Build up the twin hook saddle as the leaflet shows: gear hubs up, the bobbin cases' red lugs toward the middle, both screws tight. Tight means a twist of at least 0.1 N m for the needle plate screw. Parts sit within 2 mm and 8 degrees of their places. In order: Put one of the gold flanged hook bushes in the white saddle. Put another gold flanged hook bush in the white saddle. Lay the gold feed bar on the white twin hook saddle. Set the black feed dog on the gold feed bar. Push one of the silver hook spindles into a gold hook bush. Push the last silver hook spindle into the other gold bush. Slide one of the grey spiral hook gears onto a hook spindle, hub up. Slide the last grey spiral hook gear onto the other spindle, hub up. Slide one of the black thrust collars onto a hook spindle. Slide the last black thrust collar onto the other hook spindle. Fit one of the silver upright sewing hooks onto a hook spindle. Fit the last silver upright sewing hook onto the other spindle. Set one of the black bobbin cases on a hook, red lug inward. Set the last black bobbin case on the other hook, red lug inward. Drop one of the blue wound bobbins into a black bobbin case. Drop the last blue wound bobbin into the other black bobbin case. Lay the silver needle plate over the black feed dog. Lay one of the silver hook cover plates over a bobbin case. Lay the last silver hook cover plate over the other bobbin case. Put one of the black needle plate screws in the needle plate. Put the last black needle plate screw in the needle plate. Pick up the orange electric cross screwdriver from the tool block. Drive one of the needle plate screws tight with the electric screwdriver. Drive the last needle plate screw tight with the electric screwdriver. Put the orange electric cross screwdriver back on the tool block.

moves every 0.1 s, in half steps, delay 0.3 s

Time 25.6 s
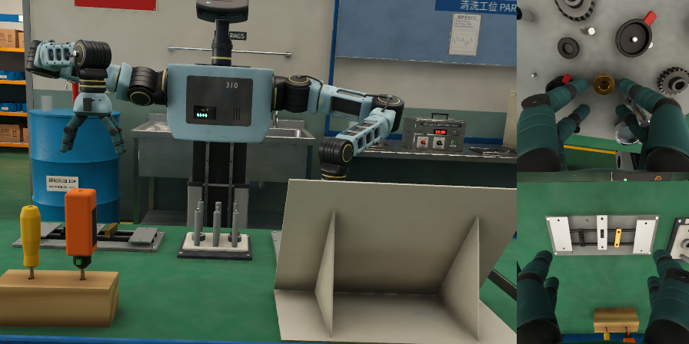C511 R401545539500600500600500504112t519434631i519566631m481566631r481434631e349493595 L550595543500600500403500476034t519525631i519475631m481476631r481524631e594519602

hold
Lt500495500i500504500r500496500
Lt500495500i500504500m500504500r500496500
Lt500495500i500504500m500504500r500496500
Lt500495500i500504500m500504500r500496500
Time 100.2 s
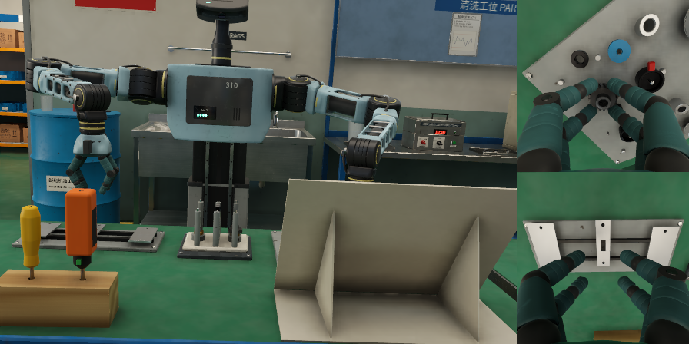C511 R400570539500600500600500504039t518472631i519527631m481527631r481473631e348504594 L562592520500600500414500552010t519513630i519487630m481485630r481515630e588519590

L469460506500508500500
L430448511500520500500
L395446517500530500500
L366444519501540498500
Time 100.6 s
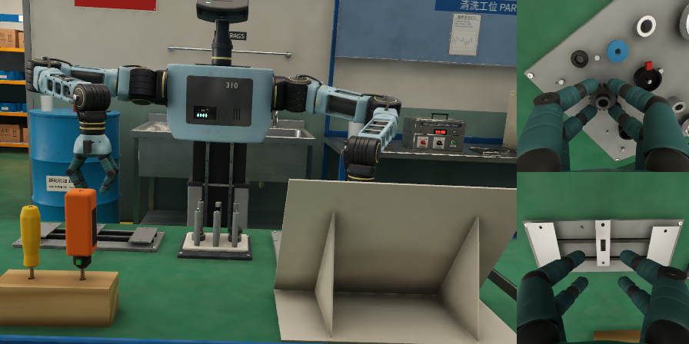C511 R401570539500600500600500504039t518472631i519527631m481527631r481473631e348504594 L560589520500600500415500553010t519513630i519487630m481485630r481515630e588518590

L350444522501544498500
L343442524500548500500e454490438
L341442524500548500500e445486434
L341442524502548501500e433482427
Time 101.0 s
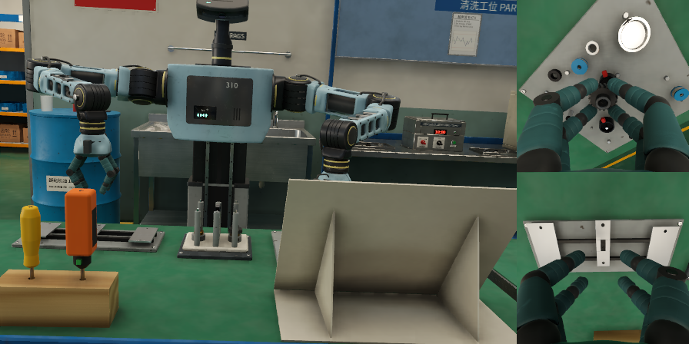C511 R400570539500600500600500504039t518472631i519527631m481527631r481473631e348504594 L541580522500600500428500569010t519513630i519487630m481485630r481515630e585517585

L341446524502548501500
L339458526502548501500
L337470526502550501500
L334484527500550503500
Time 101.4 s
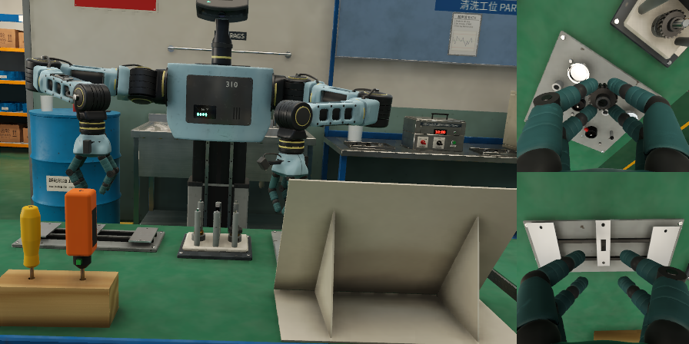C511 R400570539500600500600500504039t518472631i519527631m481527631r481473631e348504594 L518572526501600500446500584010t519513630i519487630m481485630r481515630e578515576

L335490525499550502500
L346496524499548502500
L363504522499544502500
L401526516500530503500
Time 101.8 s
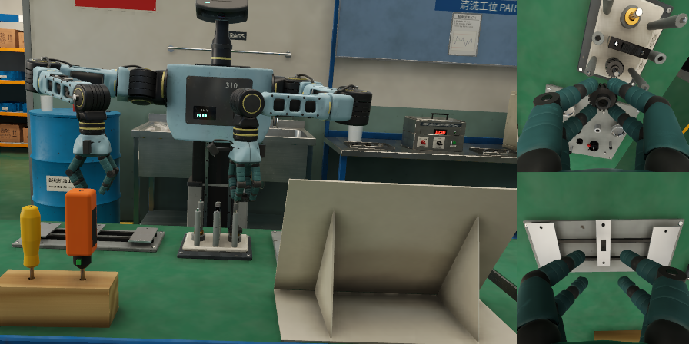C511 R400570539500600500600500504039t518472631i519527631m481527631r481473631e348504594 L491567529501600501472500596010t519513630i519487630m481485630r481515630e562513564

L440548511
L475564506499506502500
L493566502
L502546501
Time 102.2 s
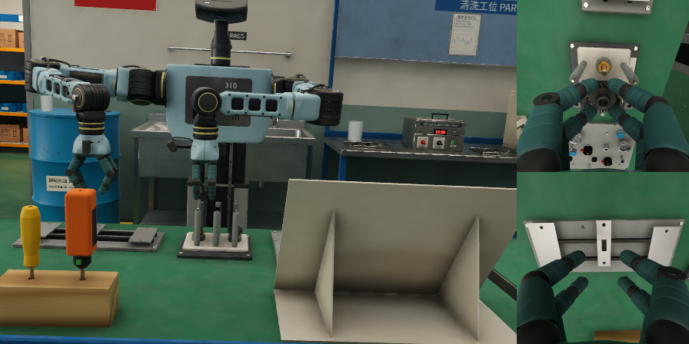C511 R400570539500600500600500504039t518472631i519527631m481527631r481473631e348504594 L469569532501600501494499600010t519513630i519487630m481485630r481515630e542514557

hold
L503508502499500502500
hold
L503500502
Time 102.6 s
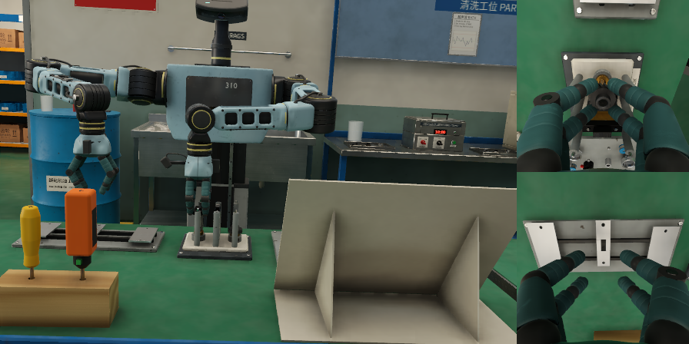C511 R400570539500600500600500504039t518472631i519527631m481527631r481473631e348504594 L467579532501600500496500600010t519513630i519487630m481485630r481515630e539519557

hold
hold
hold
L503498502
hold
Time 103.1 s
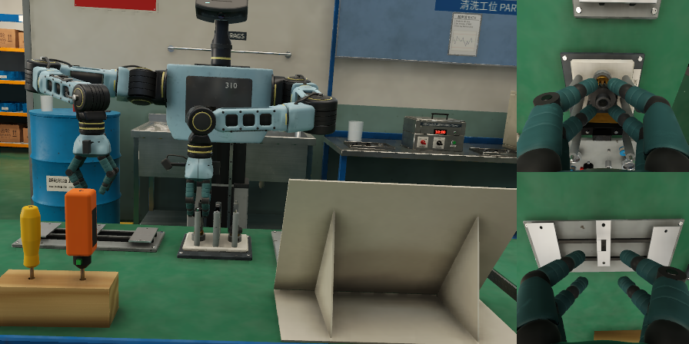C511 R400570539500600500600500504039t518472631i519527631m481527631r481473631e348504594 L467579533500600500496500600010t519513630i519487630m481485630r481515630e539519557

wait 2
L503502500
L503506500
L503510500
L503512502
L503508502
hold
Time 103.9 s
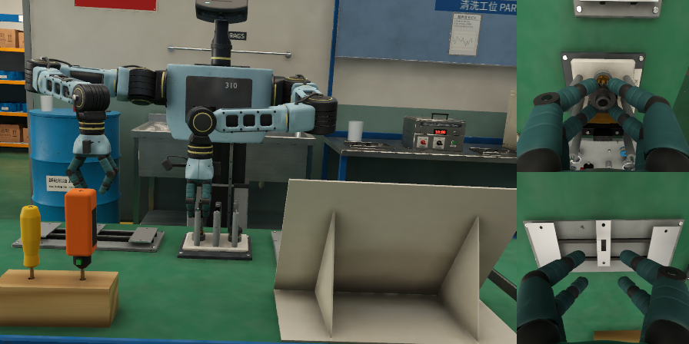C511 R400570539500600500600500504039t518472631i519527631m481527631r481473631e348504594 L467580532500600500496500600010t519513630i519487630m481485630r481515630e540519557

hold
hold
L503516502
L503532502
L502542501
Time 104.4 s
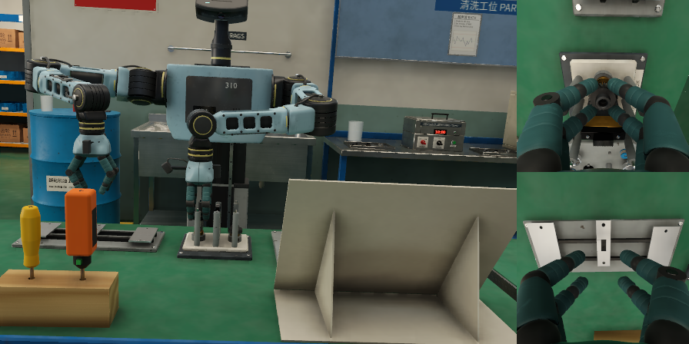C511 R400570539500600500600500504039t519472631i519527631m481527631r481473631e348504594 L467581532500600500496500600010t519513630i519487630m481485630r481515630e540520557

L500538503
L502526501
hold
hold
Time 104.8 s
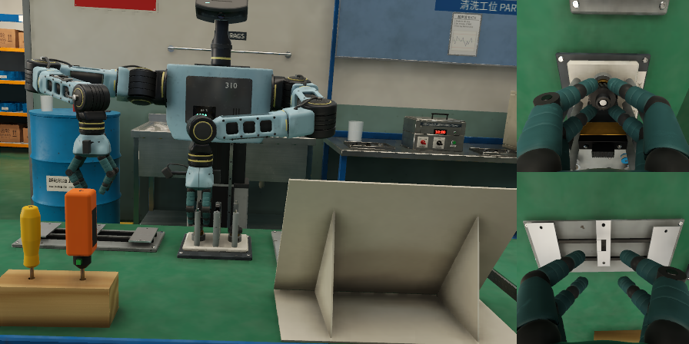C511 R400570539500600500600500504039t518472631i519527631m481527631r481473631e348504594 L467585532500600500496500600010t519513630i519487630m481485630r481515630e539521557

hold
hold
Lt499494498i500511496m500511496r500489496
Lt499500499i500503498m500505498r500495498
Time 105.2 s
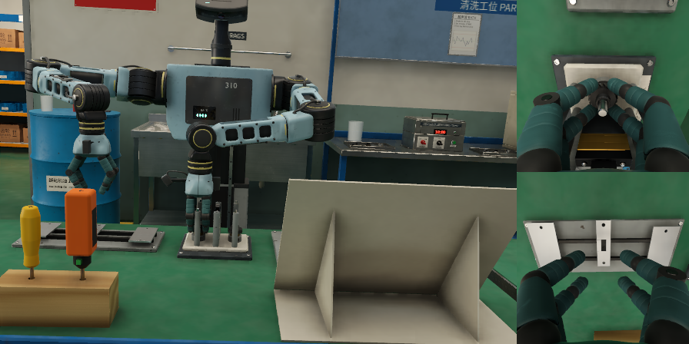C511 R400570539500600500600500504039t518472631i519527631m481527631r481473631e348504594 L467589532500600500496500600010t519513630i519487630m481485630r481515630e539523558

Lt499506501i500495500m500497500r500503500
Lt500507501i500493501m500494501r500506501
Lt500507501i500492501r500506500
Lt500505501i500494501m500495501
Lt500502500i500497500m500498500r500502500
Li500499500
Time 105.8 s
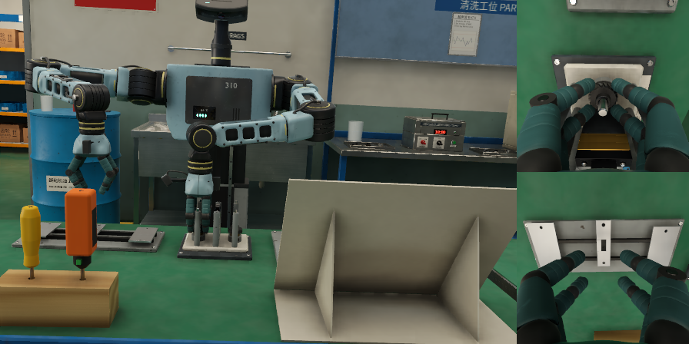C511 R400570539500600500600500504039t518472631i519527631m481527631r481473631e348504594 L467589532500600500496500600022t519519631i519481631m481481631r481519631e539523558

Lt500499500i500501500
Lr500499500
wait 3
L502478504
L502454504
L502426501
L503414502
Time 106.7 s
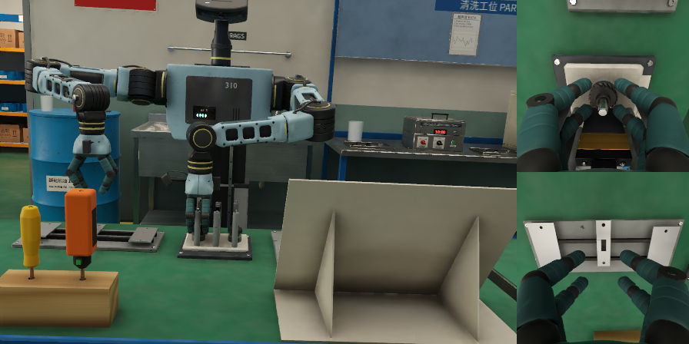C511 R400570539500600500600500504039t518472631i519527631m481527631r481473631e348504594 L467589532500600500496500600025t519521631i519479631m481479631r481521631e539523558

L502414501
L502426504
L500450503
hold
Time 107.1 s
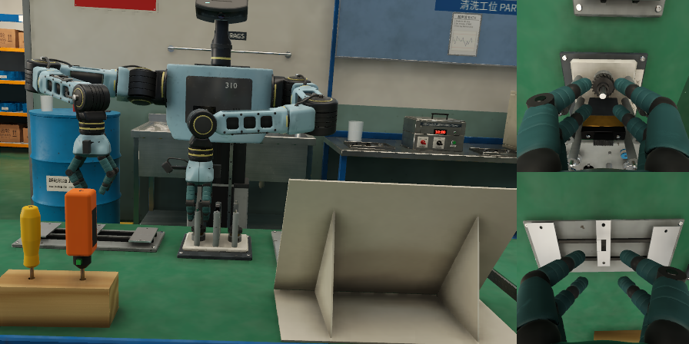C511 R400570539500600500600500504039t518472631i519527631m481527631r481473631e348504594 L467579532500600500496500600025t519521631i519479631m481479631r481521631e540519557

hold
hold
hold
Lt500502501i500498501m500498501r500502501
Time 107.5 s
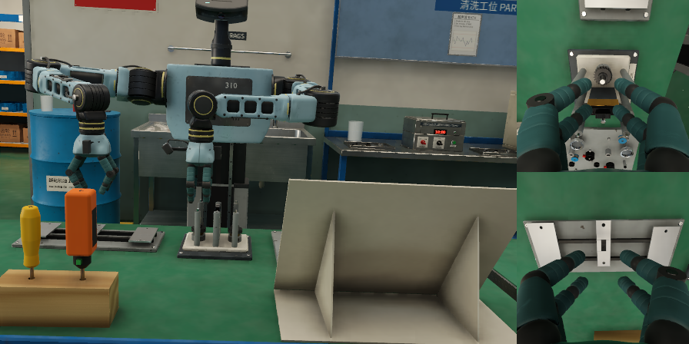C511 R400570539500600500600500504039t518472631i519527631m481527631r481473631e348504594 L467570532500600500496500600025t519521631i519479631m481479631r481521631e540514557

Lt500513503i500487503m500487503r500513503
Lt500529503i500471503m500471503r500529503
Lt500537500i500460500m500461500r500540500
Lt500533496i500465497m500465497r500535497
Lt500520496m500478496
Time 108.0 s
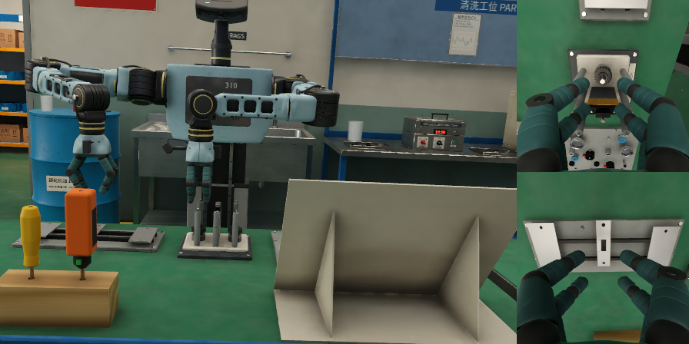C511 R400570539500600500600500504039t518472631i519527631m481527631r481473631e348504594 L467569532500600500496500600038t519528633i519474633m481473633r481526633e540514557

hold
Lr500504499
hold
L510496500500496500500t500488500i500512500m500512500r500488500
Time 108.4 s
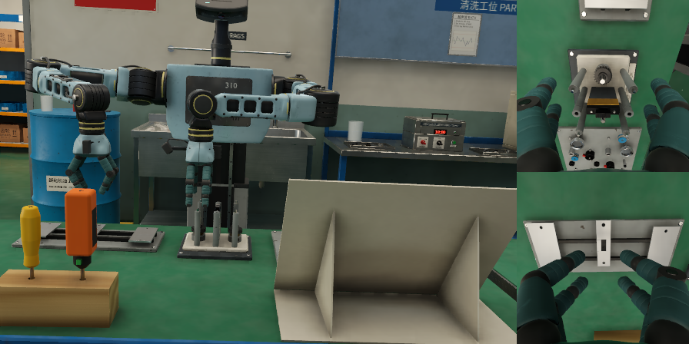C511 R400570539500600500600500504039t518472631i519527631m481527631r481473631e348504594 L467569532500600500496500600112t519565631i519436631m481436631r481564631e540514557

L524488496500488500500
L551486487500474500500t500488500i500512500m500511500r500488500
L585488476500454500500t500489500i500511500m500510500r500489500
L616494466500438500500t500488497i500511498m500511499r500489498
L637498463500426500500t500489493i500511494m500511495r500489494
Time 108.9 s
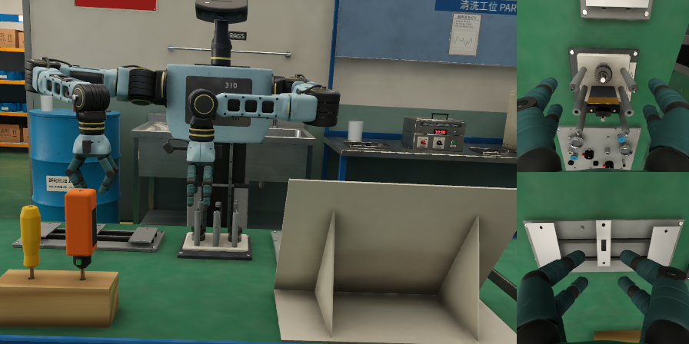C511 R400570539500600500600500504039t518472631i519527631m481527631r481473631e348504594 L468569532500600500494500600099t519557631i519443632m481443632r481558632e541514557

L646498460500422500500t500486486i500512488m500511490r500488488
L646500460500422500500t500485484i500516483m500517483r500484483
L643508460500424500500t500487486i500514485m500514484r500486485
L642522459501426498500t500491490i500511488m500511487r500489488
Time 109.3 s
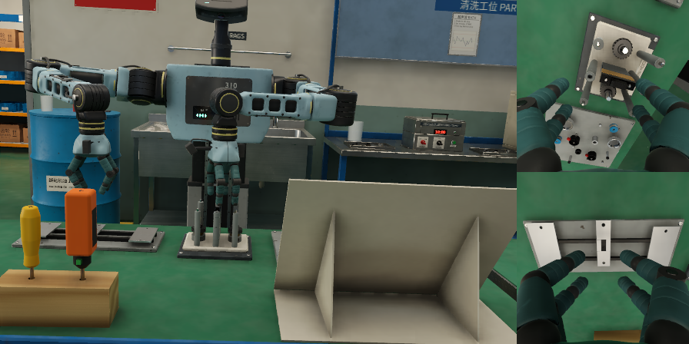C511 R400570539500600500600500504039t518472631i519527631m481527631r481473631e348504594 L487568526500600500459500591069t519542627i519457629m481456629r481543628e558514562

L641536461500426497500t500492495i500508493m500508492r500491493
L638546461500424497500t500497498i500507496m500507495r500493496
L638552461500422497500t500497500i500502498m500503498r500498498
L638556461498422499500t500499500i500502499m500503499r500498499
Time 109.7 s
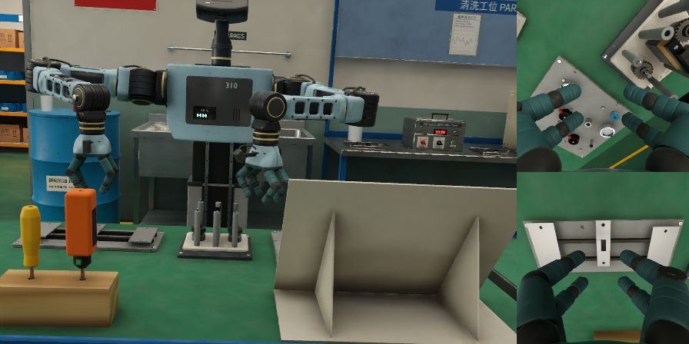C511 R400570539500600500600500504039t518472631i519527631m481527631r481473631e348505594 L508569520499600500427499569039t519527611i519472613m481471614r481528613e568514568

L638556461498422499500t500499499i500502499m500502499r500498499
L641556461498424499500t500499500r500498500
L637554463498426499500m500501500
L631552463498430499500
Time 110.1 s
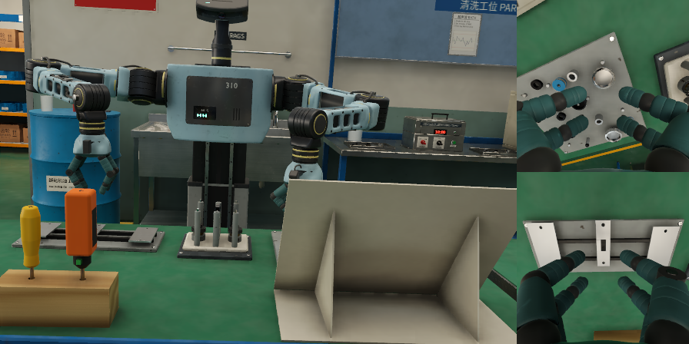C511 R400570539500600500600500504039t518472631i519527631m481527631r481473631e348505594 L531577513500600501405499531030t519522610i519477609m481477610r481523609e576517575

L609546469498440499500
L581540478498456499500
L550530486498472499500
L525518494
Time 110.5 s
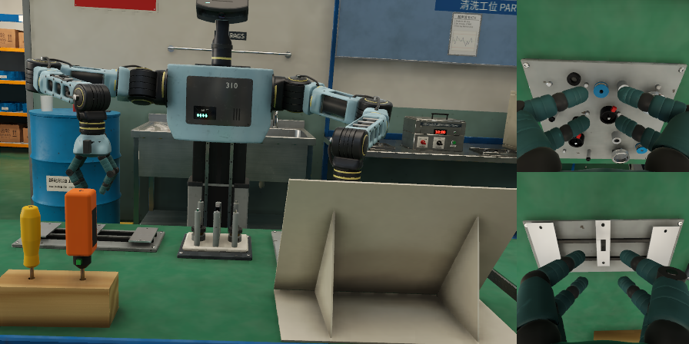C511 R400570539500600500600500504039t518472631i519527631m481527631r481473631e348505594 L553586506499600501401499488027t519522609i519478609m481478609r481521609e579520578

hold
hold
hold
hold
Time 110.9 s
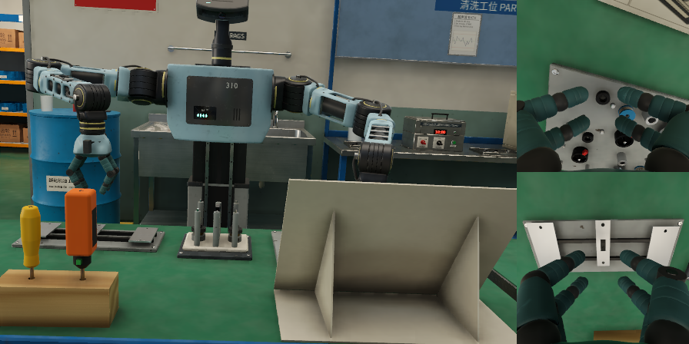C511 R401570539500600500600500504039t518472631i519527631m481527631r481473631e348505594 L564592503499600501405499468027t519521609i519479609m481478609r481521609e578522577

hold
L499498502
L496498502
hold
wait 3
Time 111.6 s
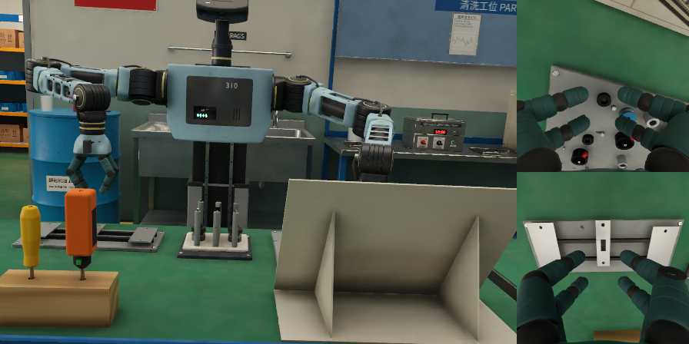C511 R400570539500600500600500504039t518472631i519527631m481527631r481473631e348505594 L564592503500600500405500468027t519521609i519479609m481478609r481521609e578522577

L500516503
L500534503
L500550503
L499552502498500499500
L499546502
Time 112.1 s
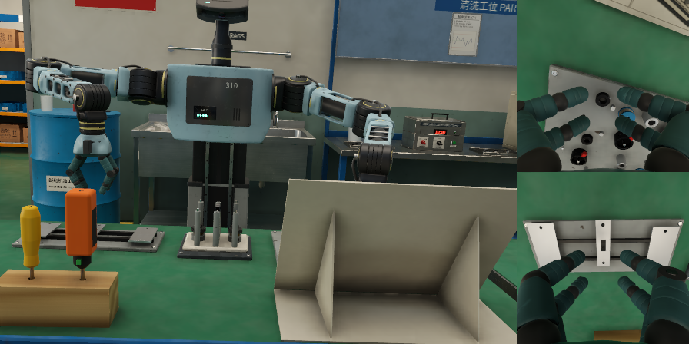C511 R400570539500600500600500504039t518472631i519527631m481527631r481473631e348504594 L564593503500600500405500468027t519521609i519479609m481478609r481521609e578522577

L499536502
L500522503
L500510503
hold
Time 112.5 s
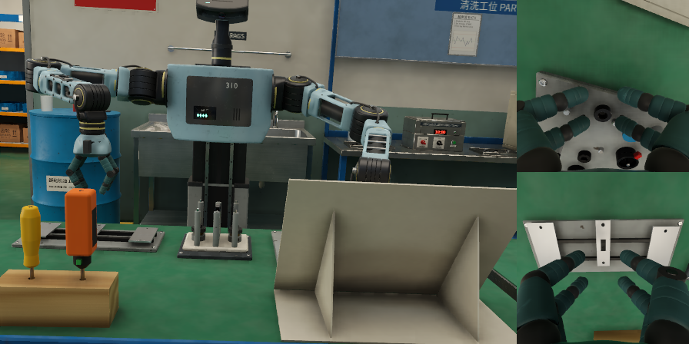C511 R400570539500600500600500504039t518472631i519527631m481527631r481473631e348505594 L564602503500600500405500468027t519521610i519479609m481478609r481521609e575526576

hold
Lt500495500i500504501m500504501r500496501
hold
Lt500495500i500504501m500504501r500496501
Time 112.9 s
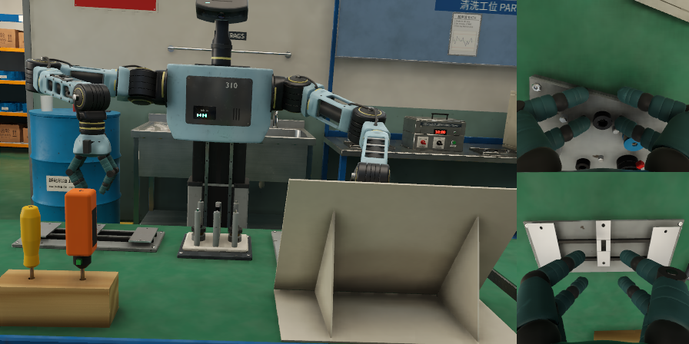C511 R400570540500600500600500504039t518472631i519527631m481527631r481473631e348504594 L564603503500600500405500468027t519521610i519479608m481479608r481521608e575526576

Lt500495500i500504501m500504501r500496501
Lt500495500i500505501m500499501r500501501
Lt500495499
Lt500495499i500505500
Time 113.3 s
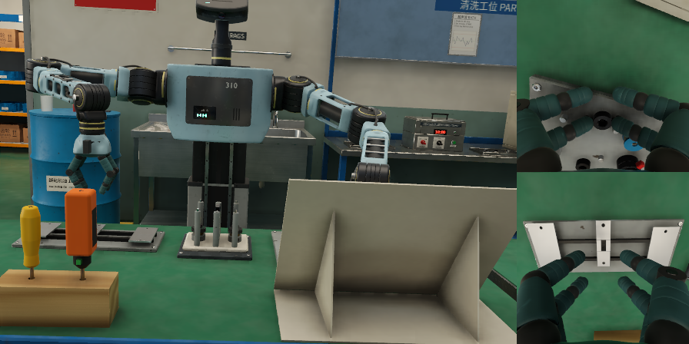C511 R400570540500600500600500504039t518472631i519527631m481527631r481473631e348504594 L564603503500600500405500468016t519516610i519483609m481482609r481517609e575526576

Lt500495500i500505501
Lt500495501i500504501m500499501r500501501
Lt500495501i500504501
Lt500496500i500505501
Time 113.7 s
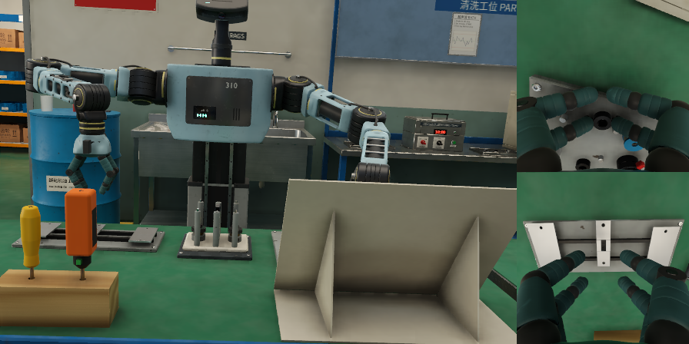C511 R400570540500600500600500504039t518472631i519527631m481527631r481473631e348504594 L564603503500600500405500468006t519510609i519488609m481482608r481517608e575526576

Lt500499499i500501500m500500501r500500501
L500504503t500499498i500501499m500502500r500498500
L500496503
L500486503
L500472503i500501499
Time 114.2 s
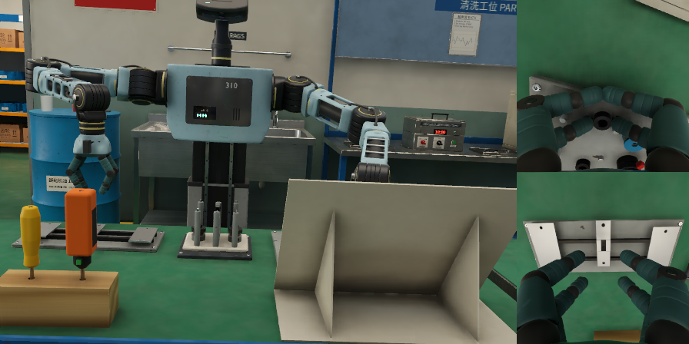C511 R400570540500600500600500504039t518472631i519527631m481527631r481473631e348504594 L564603503500600500405500468000t519506610i519493609m481482608r481517608e575526576

L500460503m500502499r500498499
L500466503
L500478503
hold
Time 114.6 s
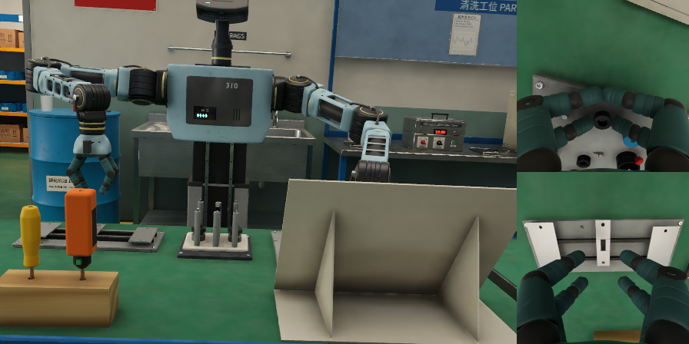C511 R401570539500600500600500504039t518472631i519527631m481527631r481473631e348505594 L564601503500600500405500468000t519506609i519492609m481482609r481517609e576526576

hold
hold
hold
L483488509500494500500e501488498
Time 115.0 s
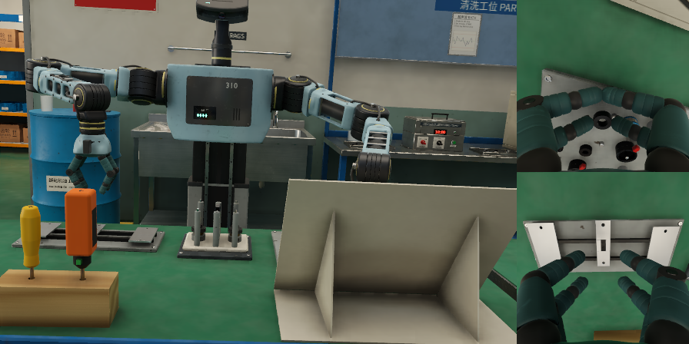C511 R400570539500600500600500504039t518472631i519527631m481527631r481473631e348505594 L564597503500600500405500468000t519506609i519492608m481482609r481517609e577524577

L464476517500486500500
L431462530500476500500
L404454541500466500500
L381450551502460501500
L369446557502456501500
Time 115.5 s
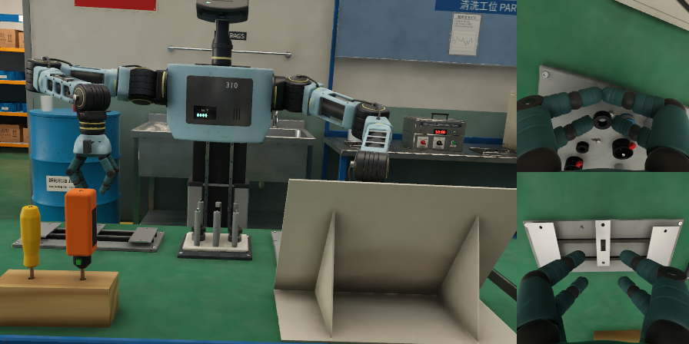C511 R401570539500600500600500504039t518472631i519527631m481527631r481473631e348504594 L562596504500600500406500465000t519506609i519492608m481482609r481517609e577523577

L365444559502454501500
L362444559502452501500
L360444561502452501500
L360444561502452501500
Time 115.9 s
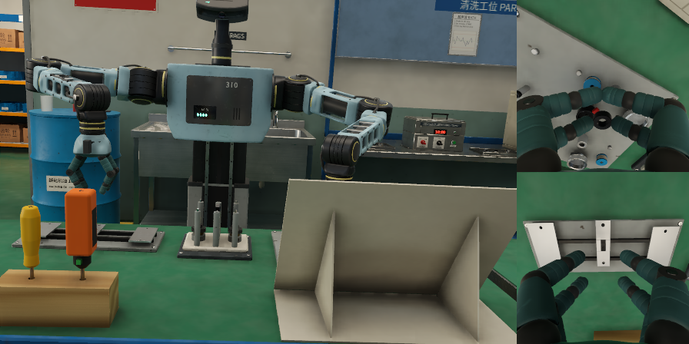C511 R400570539500600500600500504039t518472631i519527631m481527631r481473631e348504594 L542587512500600499417500444000t519506609i519492608m481482609r481517609e579520578

L360448561502452501500
L362452559502452501500
L373468555502454501500e436498452
L388488549502458501500e443498460
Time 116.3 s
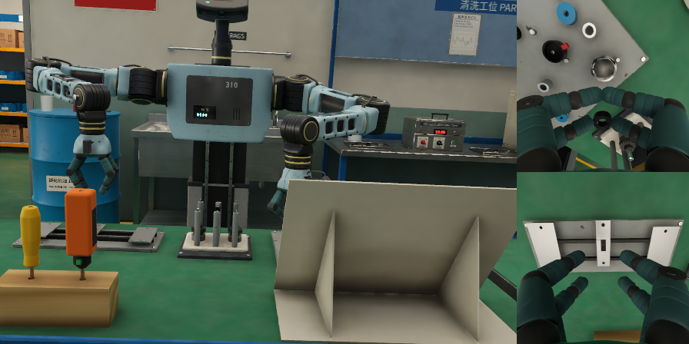C511 R400570539500600500600500504039t518472631i519527631m481527631r481473631e348504594 L519578521501600499435500424000t519506609i519492608m481482609r481517609e574519573

L422520535502472501500e455508472
L454546522e468522485
L481560511
L495560506
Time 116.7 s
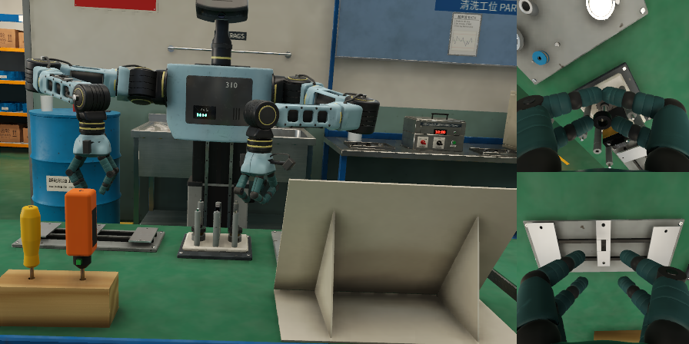C511 R400570539500600500600500504039t518472631i519527631m481527631r481473631e348504594 L498574530501600500457500410000t519506609i519492608m481482609r481517609e564519566

L500542503
hold
hold
hold
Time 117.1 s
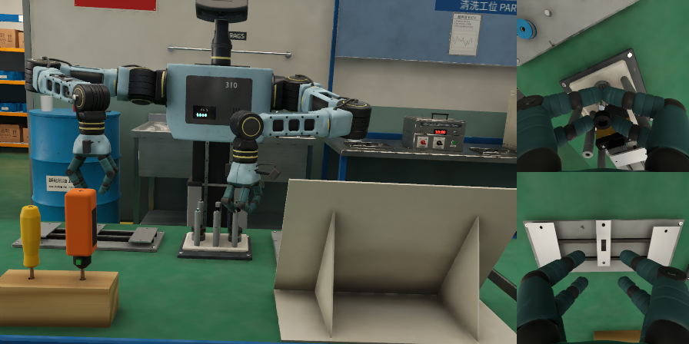C511 R400570539500600500600500504039t518472631i519527631m481527631r481473631e348504594 L494583531500600500461501408000t519506609i519492608m481482609r481517609e562523566

hold
hold
hold
L503500502
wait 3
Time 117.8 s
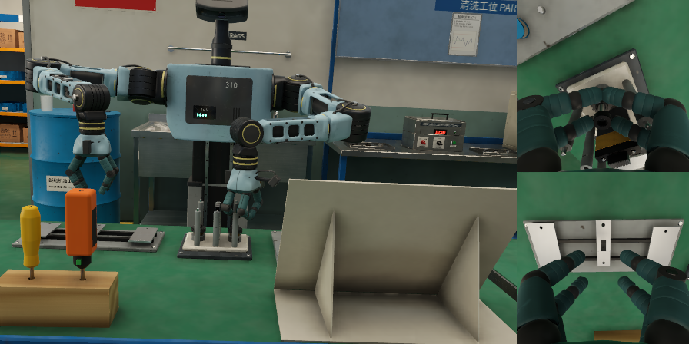C511 R400570539500600500600500504039t518472631i519527631m481527631r481473631e348504594 L494585531500600500460500408000t519506609i519492608m481482609r481517609e562523566

L500502503
L500506503
L499510502
L500512503
hold
L502504501
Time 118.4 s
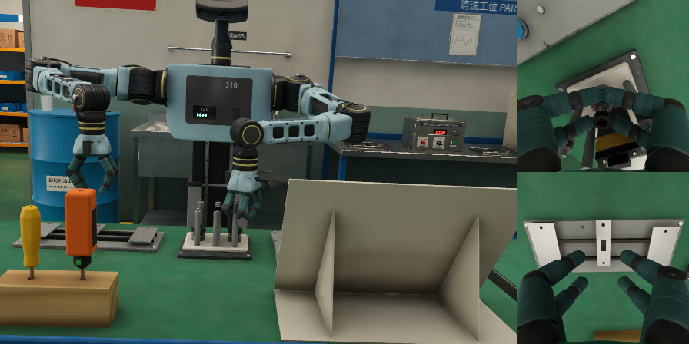C511 R400570539500600500600500504039t518472631i519527631m481527631r481473631e348504594 L494586531500600500460500408000t519506609i519492608m481482609r481517609e562524566

hold
hold
hold
hold
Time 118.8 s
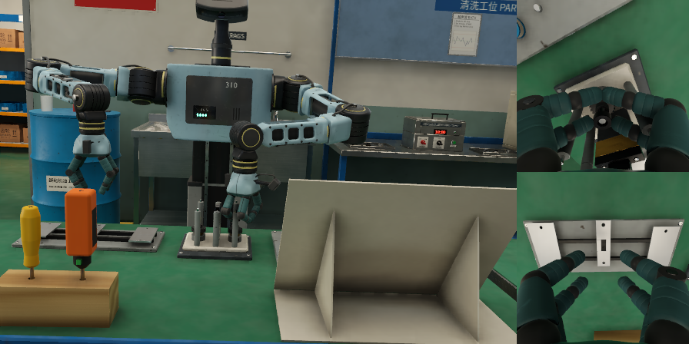C511 R400570539500600500600500504039t518472631i519527631m481527631r481473631e348504594 L494587531500600500460500408000t519506609i519492608m481482609r481517609e562524566

L502510501
L502520504
L502520504
hold
L502504501
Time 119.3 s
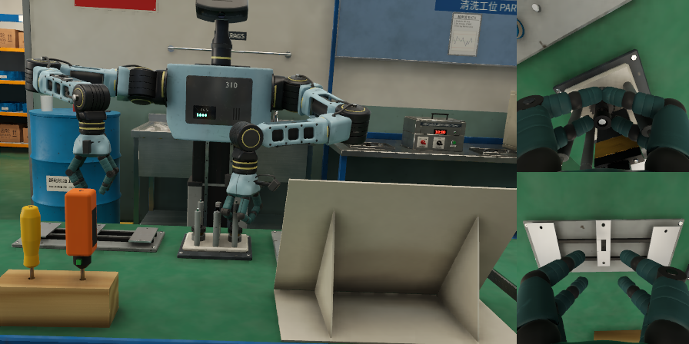C511 R400570539500600500600500504039t518472631i519527631m481527631r481473631e348504594 L494588531500600500460500408000t519506609i519492608m481482609r481517609e562524566

hold
hold
hold
hold
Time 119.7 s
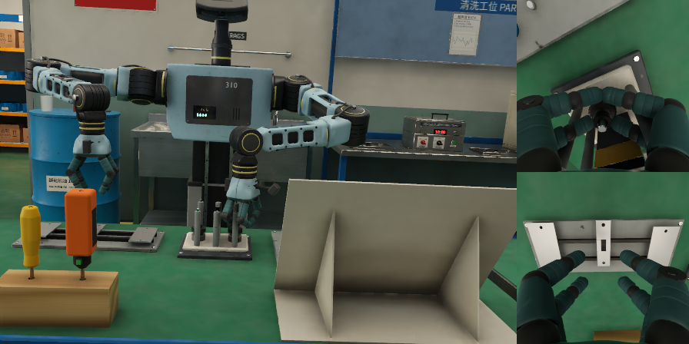C511 R400570539500600500600500504039t518472631i519527631m481527631r481473631e348504594 L494590531500600500460500408000t519506609i519492608m481482609r481517609e562525566

Lt500500499i500500499m500501499r500499499
Lt500507500i500494500m500499499r500501499
Lt500513500i500488501m500497500r500504500
Lt500515500i500487501m500496500
Lm500497501r500504501
Lt500505500
Lr500501500
